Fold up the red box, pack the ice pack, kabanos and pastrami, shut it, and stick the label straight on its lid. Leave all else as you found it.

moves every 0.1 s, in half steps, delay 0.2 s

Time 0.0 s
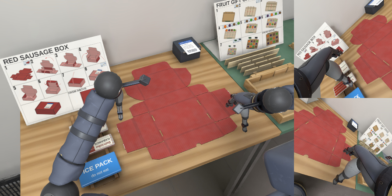C548 R575674383500600500475500597096t515488623i521606624m504606625r487607622l472604602e659637378 L468655384500600500525500403096t515512623i521394624m504394625r487393622l472396602e439651303

hold
R500496500 L500496500
R500486500e500486500 L500486500e500486500
R500472500e500472500 L500472500e500472500
R501460498e500462500 L501460498e500462500
R501452498e500456500 L501452498e500456503
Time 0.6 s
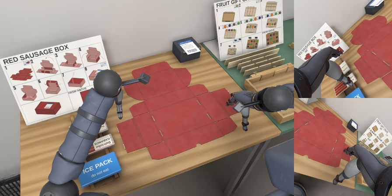C548 R575671383500600500475500597096t515488623i521606624m504606625r487607622l472604602e659636378 L468653385500600500525500403096t515512623i521394624m504394625r487393622l472396602e439650303

R500450500e500454500 L500450500e500454503
R500456500e500456500 L500456500e502458501
R500458500e500458500 L500458500e500458500
R500458500e500458500 L500458500e500458500
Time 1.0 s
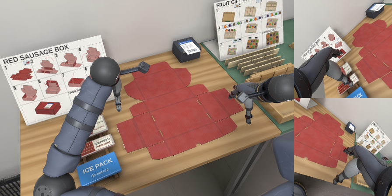C548 R575661383500600500475500597096t515488623i521606624m504606625r487607622l472604602e659626378 L468642384500600500525500403096t515512623i521394624m504394625r487393622l472396602e439640304

R500460500e500458500 L500458500e500458500
R500458500e500458500 L501458498e500458500
R500458500e500460500 L500460500e498460499
R500462500e500462500 L500462500e498462499
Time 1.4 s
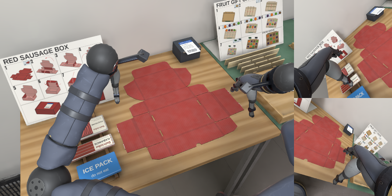C548 R575652383500600500475500597096t515488623i521606624m504606625r487607622l472604602e659617378 L468633384500600500525500403096t515512623i521394624m504394625r487393622l472396602e439631304

R500462500e500462500 L500462500e500462500
R500462500e500462500 L500462500e500462500
R501464498e500464500 L500464500e498464499
R501472498e500468500 L500472500e498466496
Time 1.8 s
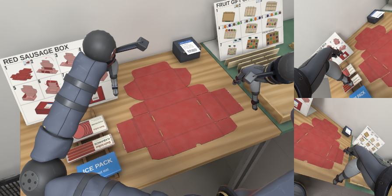C548 R575643383500600500475500597096t515488623i521606624m504606625r487607622l472604602e659608378 L468624384500600500525500403096t515512623i521394624m504394625r487393622l472396602e439622304

R500484500e500478500 L501484498e499478494
hold
hold
R500500500
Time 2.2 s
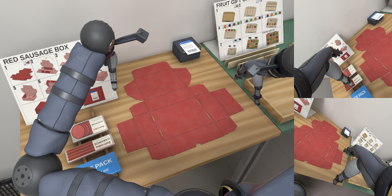C548 R575638383500600500475500597096t515488623i521606624m504606625r487607622l472604602e659601378 L468619384500600500525500403096t515512623i521394624m504394625r487393622l472396602e439615303

hold
L500498500
B505500504
B517500514
B531501527
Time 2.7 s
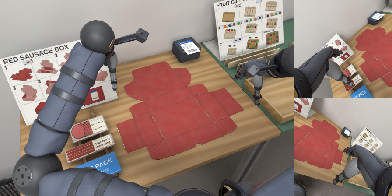C548 R575638383500600500475500597096t515488623i521606624m504606625r487607622l472604602e659601378 L468619384500600500525500403096t515512623i521394624m504394625r487393622l472396602e439615303

L493506509 B538501534
B536501530
R497500500 B523500519
L507494491
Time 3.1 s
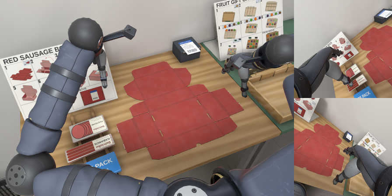C548 R562638396500600500468500595096t515488623i521606624m504606625r487607622l472604602e645601400 L455620389500600500533500405096t515512623i521394624m504394625r487393622l472396602e432615305

hold
hold
hold
hold
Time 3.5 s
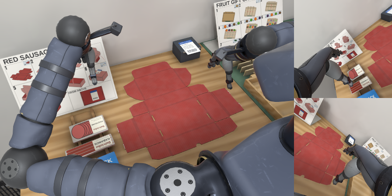C548 R559638398500600500465500594096t515488623i521606624m504606625r487607622l472604602e643601403 L452619389500600500535500406096t515512623i521394624m504394625r487393622l472396602e431615305

hold
hold
hold
hold
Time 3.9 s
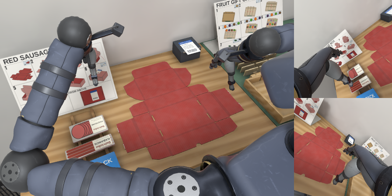C548 R558638399500600500466500594096t515488623i521606624m504606625r487607622l472604602e643601403 L451620390500600500535500406096t515512623i521394624m504394625r487393622l472396602e431615305

hold
hold
Li498500500m500512501r500507501l500501501
Li496500500m500543488r500533498l501518507
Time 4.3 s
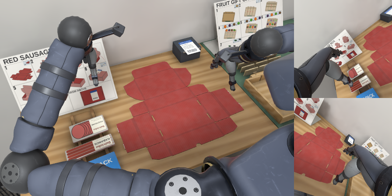C548 R559638398500600500465500594096t515488623i521606624m504606625r487607622l472604602e643601403 L452619389500600500535500406096t515512623i521394624m504394625r487393622l472396602e431615305

Li495500500m501558464r501561474l505549500
Lm502543455r502554453l507562474
Li498500500m502519466r499529452l505542454
Lm501504486r500507473l502515462
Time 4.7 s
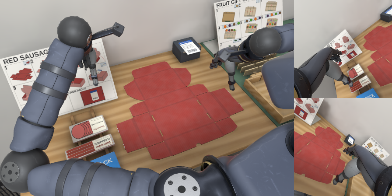C548 R559638398500600500465500594096t515488623i521606624m504606625r487607622l472604602e643601403 L452619389500600500535500406076t515512623i517395624m505447601r490444608l475433608e431615305

Lm500502493r501501489l500501481
Lm500501495r501500495l501500497
Rm500499500 Lr501500498l501500498
Ri498500500m500488501r500494501l500499500 Lm500500499r501500498l501500498
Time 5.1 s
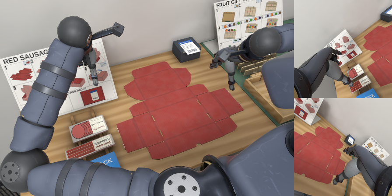C548 R559638399500600500465500594096t515488623i521606624m504606625r487607622l472604602e643601403 L452619389500600500535500406071t515512623i515395624m506456578r489460569l478461563e431615305

Ri496500500m500457488r500467498l502482507 Lr500500499
Ri495500500m502442464r502439474l505451500
Rm502457455r502445453l507438474 Ll500499499
Ri498500500m502481466r504471452l505457454
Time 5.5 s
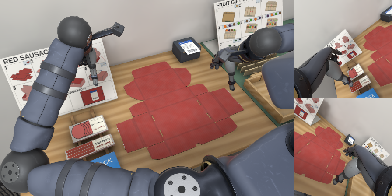C548 R559638399500600500465500594094t515488623i519606624m504588625r487595623l472599605e643601403 L452619389500600500535500406071t515512623i515394624m506457574r490460566l479462561e431615305

Rr502495472l503486462
Rm500498493r500499489l501500481
Rm500500495r500500495l501501493
R501506508500492500500t500507501i500493501m500500497 L505510504500506500500t500493502i500507502
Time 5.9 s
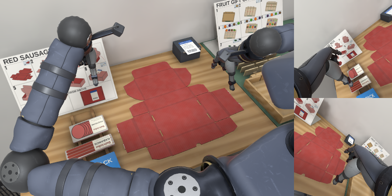C548 R559638399500600500466500594072t515488623i515605624m506543578r490541570l478539565e643601403 L452619389500600500535500406071t515512623i515394624m506457574r490460566l479461560e431615305

R504520524500478503500t500512501i500489501 L511530511503520500500t500488501i500511501
R506532538501468506500t500513501i500487501 L515544517504532498500t500489501i500512501
R508536542502464507500t500511498i500486492 L518548519505536497500t500490499i500512495
R509536543503464505500t500511491i500486486 L518550519505536497500t500491494i500512487
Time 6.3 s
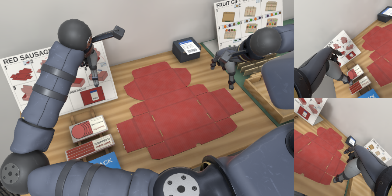C548 R559640401499600500458500591061t515495624i515598625m506543574r490540566l479539560e647604402 L453622390500600501528501404061t515506625i515402626m506457574r490460566l479461560e431617304

R508534542503464505500t501513483i501489484 L515550520507534498500t500489488i501513483
R506534541502464507500t501509485i501491490 L514548518507534498500t501489484i501510488
R506534541502464507500t500511491i501490496 L516548518505534497500t501490487i501510494
R508534542502464507500t501511497i501490499 L518550519505534497500t501488493i501510499
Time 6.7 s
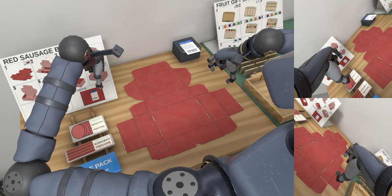C548 R560648410496600501435496576035t516511616i516579612m506543574r490540566l479539560e659612396 L457633395503600504501504400038t516491619i516420613m506457574r490460566l479461560e431623301

R508536542502464507500t501510499i501495500 L518550519504536498500t500490498i500505500
R508536542503464505500t500504499i500499499 L515548520506536499500t500492499i500505500
R508534542503464505500t500502498i501494497m500500498r500500498l500500498 L515548520507534498500t499502499i500502499
R505534542503464505500t500498500i500497500m501500500r500499500l500499500e501512498 L516550518505534497500t500498498i501508497m500500498r500500498l500500498
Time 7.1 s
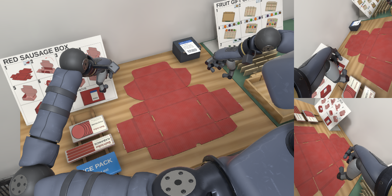C548 R562656419491600500417492555017t517524607i517568608m506543574r490540566l479539560e665617392 L461644399506600506474508404018t517478607i517431608m506457574r490460566l479461560e432628302

R505534542503464505500t500502500r500500501e491510505 L516550518504534498500t501500500i500501500m501500500r501500500l500500499
R506534541502464504500t500504500i500497500m500500501r500500501l501500500e487520507 L517550521504534498500t501497501i500500501m500500501r500500501
R506536541502464504500t501511497i502490496m500500497r500501498l500501498e479526511 L517550521505536497500t500500501i500500501m500500501r500500501
R508536542503464505500t501501500i500501500m499500500r500501500l500501500 L515548520507536498500t500493498i501507497m500500498r500499498l500500499
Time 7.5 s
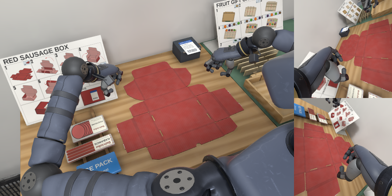C548 R563663429487599500405488530014t517525606i517565607m507543574r490540566l479539559e665620392 L464655403510599508450512414013t517475605i518436606m506457573r490460565l478461559e434634305

R506534541503462505500t500498501r500500501l500500501 L516550518506534499500t500499500i500501500m500499500r500499500l500500501
R506534541503462505500r500500501 L516548518504534498500t500499500i499497501m500500501r500500501
R507534543503464505500 L515550520504536498500m500500501
R505536542502466504500 L515550520504534498500
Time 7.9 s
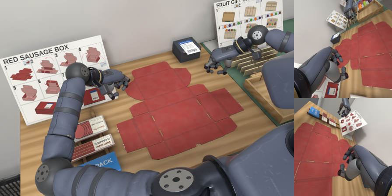C548 R564672439484599496401483499010t518529606i518565607m506543574r490540566l479539559e657628396 L469668408514599509427516434009t517471606i518438607m506456573r490459565l478461559e440642315

R503538538502468504500 L515552520504530498500
R501544534502472504500 L514554518504526498500e526510538
R501550528503478502500 L509558517503522500500
R497556523502484501500 L505560517503516500500
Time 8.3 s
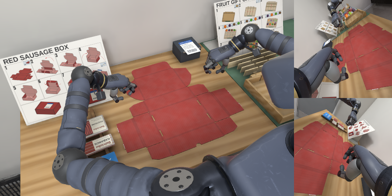C548 R565679447481598493405480477011t517528606i518566607m506543574r490540566l479539560e647633399 L472678412518598508414520452011t517472606i517434608m506457574r490460566l478461560e445645322

R495562516502492501500 L504566514502508501500
R493566512501496498500 L500568513502502501500
R494566511501498498500 L499566512
R494554508 L500552510
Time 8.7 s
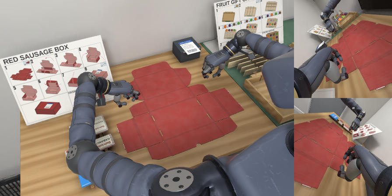C548 R565692452480598492409478465011t517528606i518566607m506543574r490540566l479539560e635638402 L474692416519598507409521464011t517472606i517434608m506457574r490460566l478461560e451648329

R496530505 L501530506
R499510502 L499512502
hold
hold
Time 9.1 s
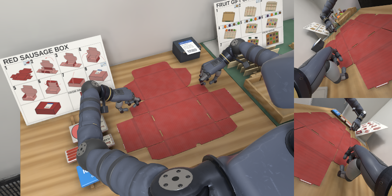C548 R563703454480598492409479464011t517528606i518566607m506543574r490540566l479539560e626642401 L474703418520598508409521464011t517472606i517434608m506457574r490460566l478461560e456651333

hold
L500500500
R500504500 L501504498
R498512499 L504512498
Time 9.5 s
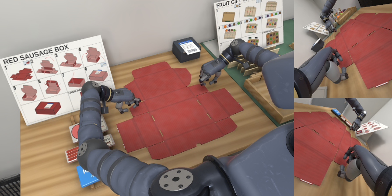C548 R564703454481598492409479464011t517528606i518566607m506543574r490540566l479539560e626642401 L473703418519598508409521464011t517472606i517434608m506457574r490460566l478461560e456651333

R495518496 L506518499
R494520495 L504520501
R495522496 L503520500
R495520496 L504520498
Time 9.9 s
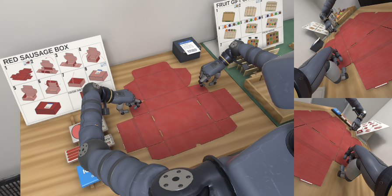C548 R563706453481598492409479464011t517528606i518566607m506543574r490540566l479539560e624643401 L474706418519598508409521464011t517472606i517434608m506457574r490460566l478461560e457653333

R498516496 L504516498
R498514496
Lt502500501
hold
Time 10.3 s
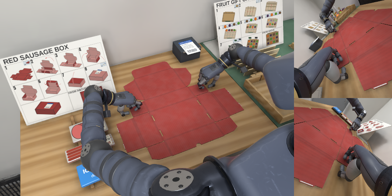C548 R563708453481598493409479464011t516528606i518566607m506543574r490540566l479539560e623645401 L475708418519598509409521464011t516472606i517434608m506457574r490460566l478461560e458653333

Lt502501501
R497510498t502499501 L504510501
R492504497 L506504502t502501501
R488500496e504494501 L509500505t503501501
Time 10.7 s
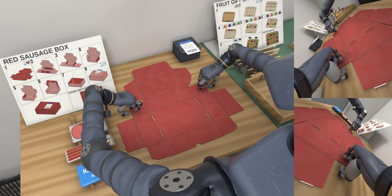C548 R563708453481598493409480464011t517528606i518566607m506543574r490540566l479539560e623645401 L475708418518598508409520464011t516472606i517434608m506457574r490460566l478461560e458653333

R487500494 L513500506t502500501
R489500494 L515502504
R494502495 L509502502
R495498496 L506498502t500499500
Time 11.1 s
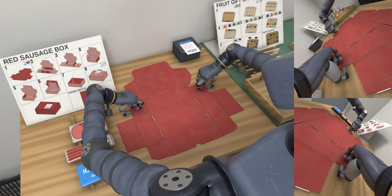C548 R560708452481598492409480464012t518527607i518566607m506543574r490540566l479539560e623644401 L477708419519598508409520464013t519473607i517434608m506457574r490460566l478461560e458654334

R495488496t500501500 L506488502
R494474498t499501499 L506476502t500498499
R492462497t499502499 L509464502t499496498
R486456492t499503498 L515456504e487482500
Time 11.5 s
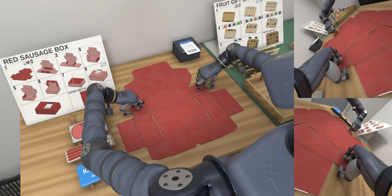C548 R560707452481598492409479464014t519526608i518566607m506543574r490540566l479539560e624644401 L477706419519598508409520463014t519475608i517434608m506457574r490460566l478461560e458654333

R479454491t499503498 L521452509
R470456489 L529454512t500495498
R463460486 L536460516
R456466481t499503499 L544466519
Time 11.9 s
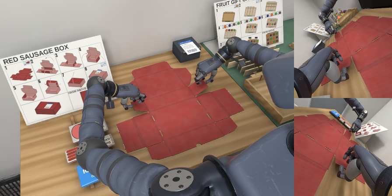C548 R557697450481598492409479464013t518527606i518566607m506543574r490540566l479539560e628640402 L480697420519598508409521464013t518474607i517434608m506457574r490460566l478461560e456651333

R450474479 L551474522t500496499
R445484480 L554484522
R443494478t500501501e476496504 L557494525t499499501
R445504477498500506500t500499501e476504501 L557506525502500494500
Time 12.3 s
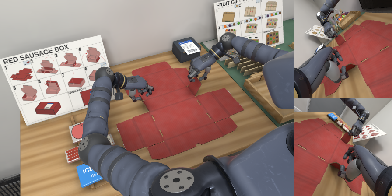C548 R546690446481598492409479464010t517529605i518566607m506543574r490540566l479539560e626638403 L491690424519598508409521464008t518469604i517434608m506457574r490460566l478461560e458649337

R448516479493500515500 L554520522507500485500t499502502
R454530481491500524500 L546532519510500477500t499504502
R463538486491500528500 L536540516511500473500t500504502
R473540489491502524500t501499500 L529540512509500476500t500503502
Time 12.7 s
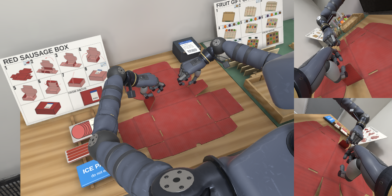C548 R535692442473596489411471464011t517529606i518566607m506543574r490540566l479539560e621640403 L502692429526596511411529465008t517469605i517434608m506457574r490460566l478461560e463651340

R482540491496500512500 L519540508506500487500t501503501
R489538494498500503500 L512540504
R492534497 L506534502
R496526499 L504526501
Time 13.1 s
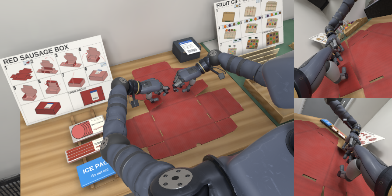C548 R529701439461591484416458466012t518528606i518566607m506543574r490540566l479539560e615649399 L508701431540591516416542467012t517472607i517434608m506457574r490460566l478461560e470658341

R497512500
L501512498
hold
R503492502 L498500499
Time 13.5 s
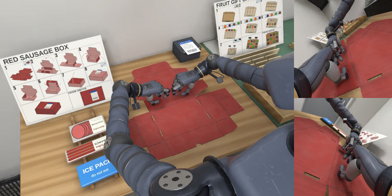C548 R528705439461591484416458467012t517528606i518566607m506543574r490540566l479539560e611651398 L509704431539591516416542467012t517473607i517434608m506457574r490460566l478461560e473659342

R509468505 L492476497t500500501e479494491
R520444510502500497500e542472515 L481450492499500502500e463482486
R534432514506500489500e550456521 L464432484496500512500t500499500
R544434515508500481500 L456432478492500519500
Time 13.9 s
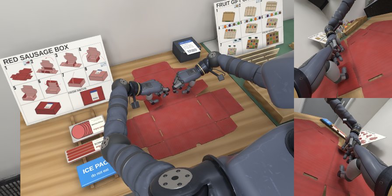C548 R529700440461591484416458467012t518528606i518566607m506543574r490540566l479539560e614650399 L508701431539591515416542466012t517473607i517434608m506457574r490460566l478461560e471658341

R543440516509500476500 L456438481490500523500
R537452521509500476500 L459452491490500523500t500500499
R527470527509500479500 L463470502491500521500
R516490531506500482500 L467490510492500517500
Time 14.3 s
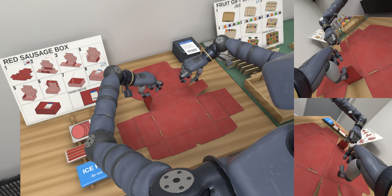C548 R540686444477597491410476464012t518528606i518566607m506543574r490540566l479539560e624637403 L497686427522597509410524464012t518472607i517434608m506457574r490460566l478461560e459648339

R510504533505498484500 L469504516493500515500
R505510529504498488500 L476510517496500512500
R501508518 L486506512498500506500
R501504508502500497500 L493504505498500503500
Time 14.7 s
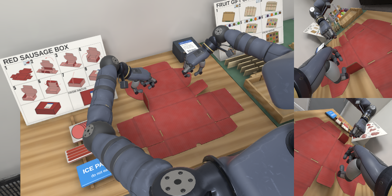C548 R543685451488599495408487463012t518528606i518566607m506543574r490540566l479539560e620633405 L490685429512599505408513463012t517472606i517434608m506457574r490460566l478461560e460644343

R502500501
hold
hold
hold
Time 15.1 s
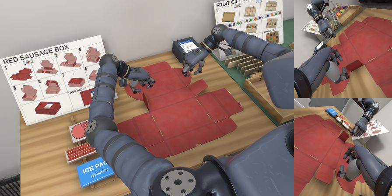C548 R543686452490599496408489463012t518528606i518566607m506543574r490540566l479539560e617632405 L489686430510599503408511463012t517472606i517434608m506457574r490460566l478461560e462642345

R517494498498500503500 L534498470499510504500
R537488496497500508500 L567496441498520509500
R546486493497500510500 L580494428498524509500
R546488493495500509500 L578494429498524509500e483510476
R541498497497500508500 L571508436497522508500e490508484
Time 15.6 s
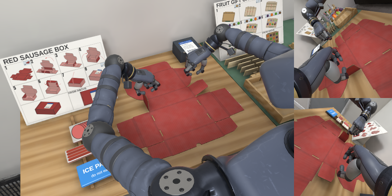C548 R548684452487599495408486463012t518528606i518566607m506543574r490540566l479539560e625633405 L498685422506600502404506472012t517472606i517434608m506457574r490460566l478461560e458645340

R537512498498500506500 L558522446496518505500
R536542503498500503500e519514492 L538550464498512503500
R532564508 L520574480499506502500
R521568506499500502500 L508580493
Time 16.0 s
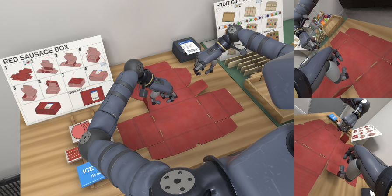C548 R556684451482598493409480464012t518528606i518566607m506543574r490540566l479539560e631635403 L511687410501600501401501486012t517472606i517434608m506457574r490460566l478461560e457647337

R508558503 L501576498
R496538499 L498562499
R485520493 L500546500
R477514490 L500524500
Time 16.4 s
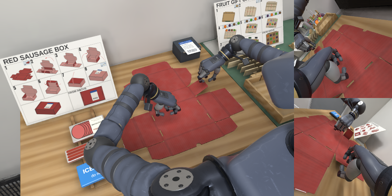C548 R561699452480598492409479464012t518528606i518566607m506543574r490540566l479539560e628641402 L513706407500600500401500488012t517472606i517434608m506457574r490460566l478461560e461656335

R473512489
R469490491 Lt500500501
R466464488
R461456485e508476506 Li500499502
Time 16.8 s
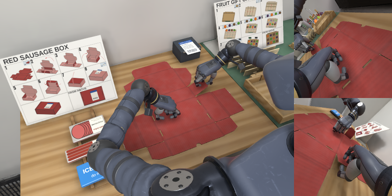C548 R557702450480598492409479464012t518528606i518566607m506543574r490540566l479539560e626643401 L513709408500600501401500488011t517472606i518434607m506457574r490460566l478461560e462656335

R454462481e497480508
R446474481
R440484479499500502500 L500512497t499500501i499499502
R442498477495500509500t499501500 Lt499500502
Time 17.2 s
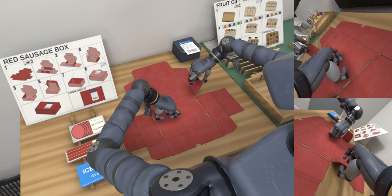C548 R548694446481598492409479464012t518527606i518566607m506543574r490540566l479539560e626639403 L513709408500600501401500488011t518472606i518434607m506457574r490460566l478461560e462656335

R443510478491500521500 Li499499503
R455528483489500527500
R469538488489502527500
R478544493494500518500 Li499498502
